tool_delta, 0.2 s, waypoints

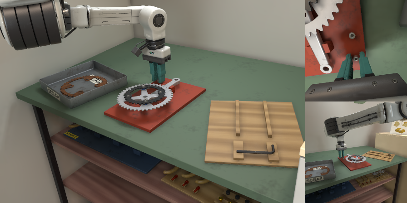R -24 543 1159, 0 100 -1, -78 0 62, 21. Base. Camera 575, -4 48 87, 100 9 0

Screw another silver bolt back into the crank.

R500500500500500500480 B500500500
